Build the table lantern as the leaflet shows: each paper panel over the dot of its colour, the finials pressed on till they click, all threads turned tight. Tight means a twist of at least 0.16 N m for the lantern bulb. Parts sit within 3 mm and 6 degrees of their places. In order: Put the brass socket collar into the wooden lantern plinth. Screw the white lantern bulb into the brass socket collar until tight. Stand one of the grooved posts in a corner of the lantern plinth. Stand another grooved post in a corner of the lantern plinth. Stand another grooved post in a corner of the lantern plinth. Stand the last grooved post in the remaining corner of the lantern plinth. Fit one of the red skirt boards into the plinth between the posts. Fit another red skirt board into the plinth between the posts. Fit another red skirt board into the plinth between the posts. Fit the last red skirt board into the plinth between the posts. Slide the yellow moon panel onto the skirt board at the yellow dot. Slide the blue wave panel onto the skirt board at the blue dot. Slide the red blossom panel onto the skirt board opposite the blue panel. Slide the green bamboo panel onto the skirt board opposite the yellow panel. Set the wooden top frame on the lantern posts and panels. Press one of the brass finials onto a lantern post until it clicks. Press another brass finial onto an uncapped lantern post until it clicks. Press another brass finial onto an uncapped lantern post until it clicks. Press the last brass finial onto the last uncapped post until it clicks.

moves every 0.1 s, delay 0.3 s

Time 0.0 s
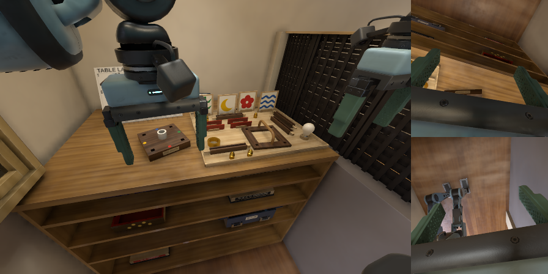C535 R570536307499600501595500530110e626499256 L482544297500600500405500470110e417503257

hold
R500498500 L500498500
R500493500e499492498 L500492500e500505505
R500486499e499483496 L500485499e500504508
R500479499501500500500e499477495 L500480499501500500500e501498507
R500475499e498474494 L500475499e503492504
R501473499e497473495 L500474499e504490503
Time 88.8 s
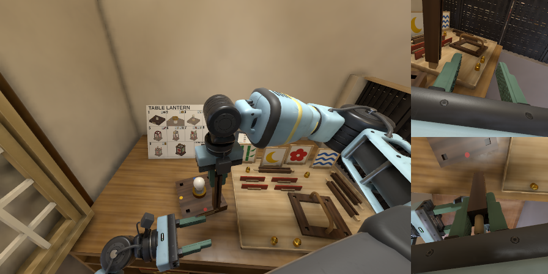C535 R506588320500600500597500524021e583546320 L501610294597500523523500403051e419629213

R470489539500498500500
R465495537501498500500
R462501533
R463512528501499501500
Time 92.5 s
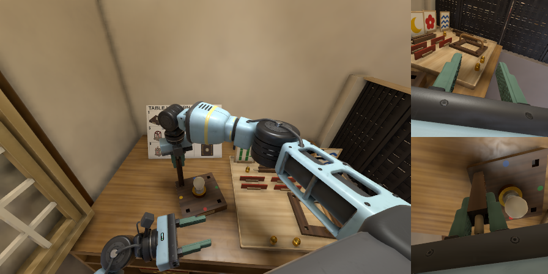C535 R471611357498600500595502531021e540556321 L501610295597500523523501403051e419629213

hold
hold
R500500500500500500523
hold
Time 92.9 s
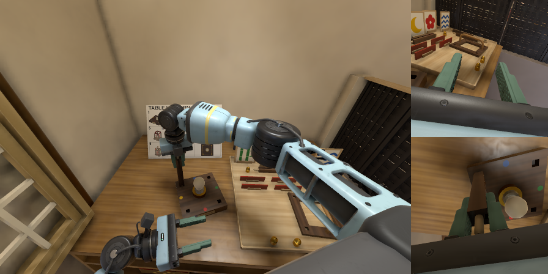C535 R472610357498600500595502531021e540556321 L501610294597500523523500403051e419629213

hold
hold
hold
hold
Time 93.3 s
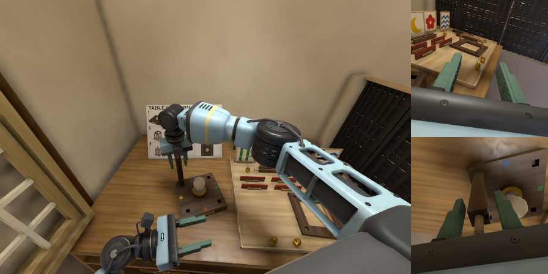C535 R472610357498600500595502531044e540556321 L501610294597500523523501403051e419629213

R500491500 L500500500486500497500
R500481500 L500500500472500493500
R500470500 L500499500466500492500
R502465500500501500500 L500500500466500492500
R508458500 L500500500466500492500
R516458499500501500497 L500500500466500492500e500500500
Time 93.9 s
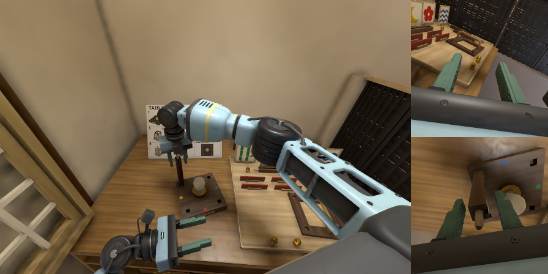C535 R472606357498600500595502531044e541554321 L501610294597500523522480405051e418629213

R531470498500502500497e532484504 L500500500466500492500
R545486497500503500500e546493505 L500500500466500492500
R552500496499503500500e553502503 L500500500466500492500
R552509496499503500500 L501500500466500492500
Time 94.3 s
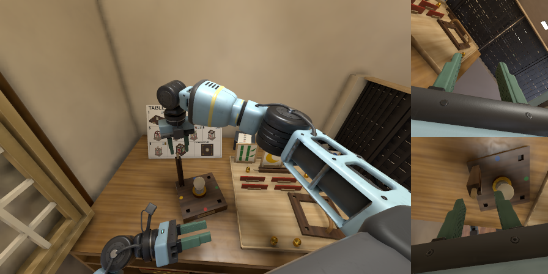C535 R475589356498600501596502530041e544546322 L501610294597500523517433427051e417629213

R552514496499503499500 L500500500466500492500
R551516496499503499497 L500500500469500493500
R551516496500503499500 L500500500480500495500
R551516496500503500500
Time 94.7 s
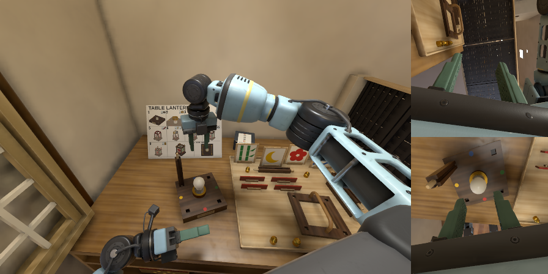C535 R495588355498600501597502525041e565546323 L501610294597500523507405470051e416628214

R551515496499503500500e546505484
R551515496499503500500
R551515496500503499500
R551515496500503499500
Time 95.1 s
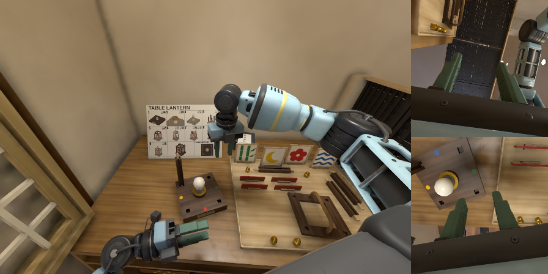C535 R518594353498600501598501521038e586550319 L501610295597499523500400500051e416628214

R551515496499503500500
R551515496499503500500
R550515496500503500500
R550515496500503499500
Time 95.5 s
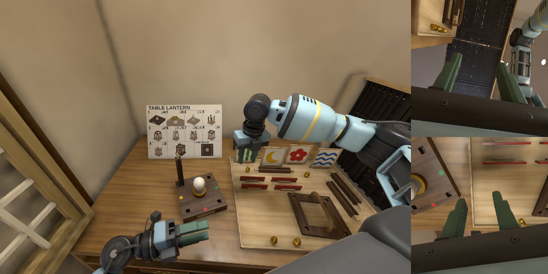C535 R540601351499600501599501516038e605552310 L501610294597499523500400499051e416628214

R551515496500503499500
R551516495499503500500
R551515495500503500500
R551515496500503500500
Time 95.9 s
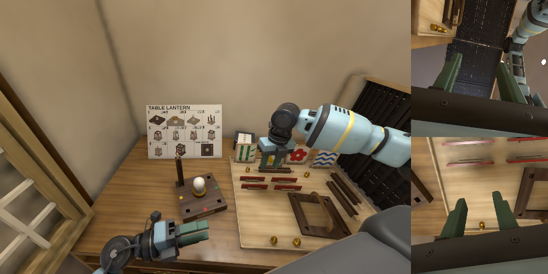C535 R562607350499600501599501512038e619554298 L501610294597499523500400499051e416628214

R551515496500503500500
R550515496500503499500
R550515496500503499500
R550515496499503500500
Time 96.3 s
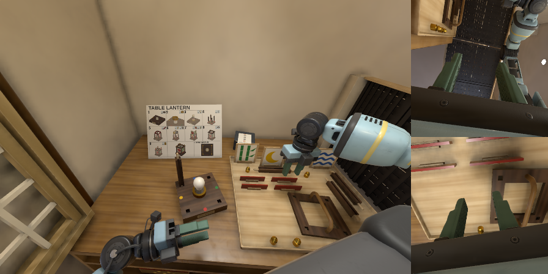C535 R584614348499600500600501507038e629553286 L501610294597499523500400499051e416628214

R551515495500503500500
R551515495500503500500
R551515495500503499500
R550515496500503499500
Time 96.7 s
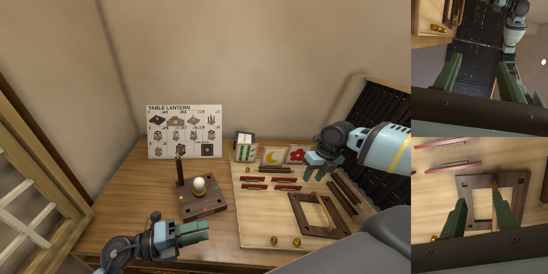C535 R606620346499600500600501503038e634552276 L501610294597499523500400499051e416628214

R547514497500503500500
R542513497500503500500
R533510497
R523507498500501499500
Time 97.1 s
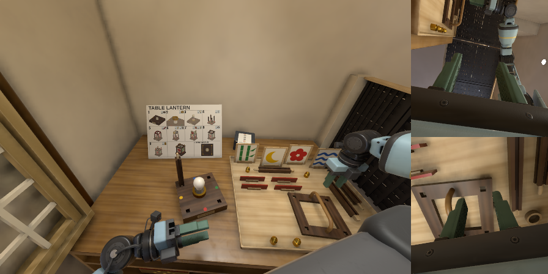C535 R628627344500600500600500498038e637551271 L501610294597499523500400499051e416628214

R512503499
R504501500
hold
hold
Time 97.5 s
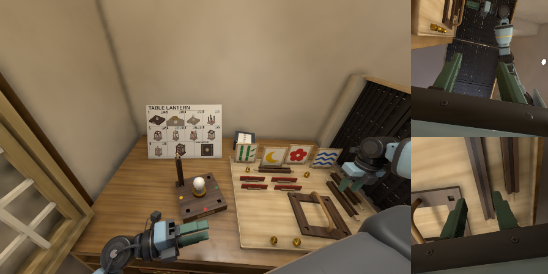C535 R643631343500600500600500495038e637551271 L501610294597499523500400499051e416628214

R499505504
R499510509500501500500
R500516513
R501519514500501500500
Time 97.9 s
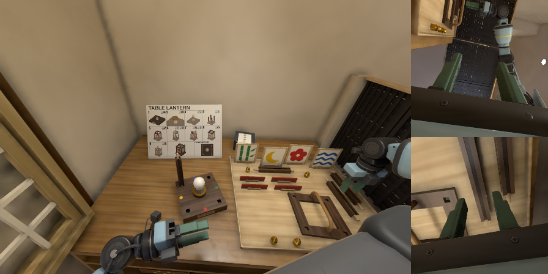C535 R644632343500600500600500495038e637551271 L501610294597499523500400499051e416628214

R500521510
R500521505
R500519502
R500515501
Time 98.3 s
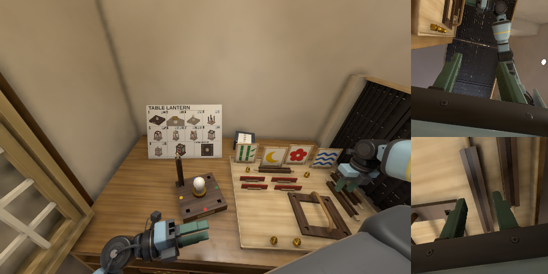C535 R644638348500600500600500494038e634555277 L501610294597499523500400499051e416628214

R500509500
hold
hold
R500499499500500500462
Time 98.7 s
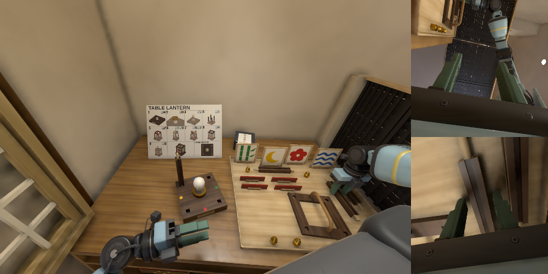C535 R644646349500600500600500494038e631559281 L501610294597499523500400499051e416628214

hold
R500500500
hold
hold
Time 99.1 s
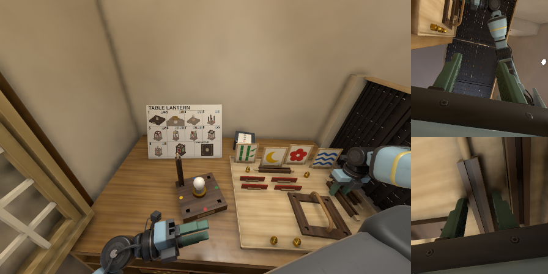C535 R644647349500600500600500494030e631559281 L501610294597499523500400499051e416628214

hold
R500491500
R497482500
R486476498
R472475496500499500500
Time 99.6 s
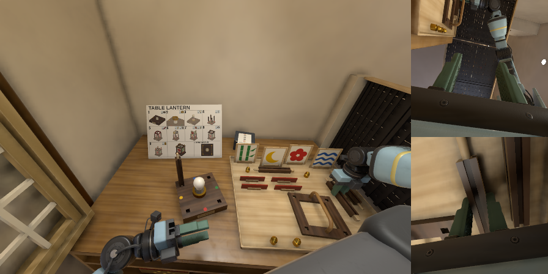C535 R644646349500600500600500494021e631559281 L501610294597499523500400499051e416628214

R461475495500498500500
R456475494500497500500
R454476493
R453478493500498501500
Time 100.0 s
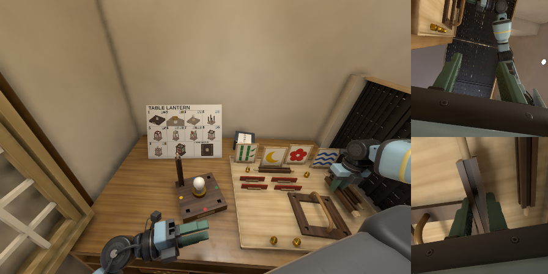C535 R635636348501600500600499495021e634555277 L501610294597499523500400499051e416628214

R452483493500498501500
R451488491499497500500
R449491491500497500500
R448494490500497500500
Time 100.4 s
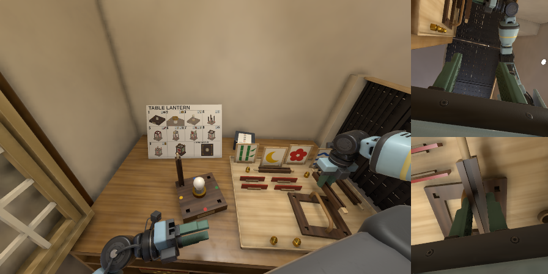C535 R615626345500600501600500498021e636552274 L501610294597499523500400499051e416628214

R449495489500497500500
R449495489500497501500
R450494488500497501500e489503519
R450494487e487504521
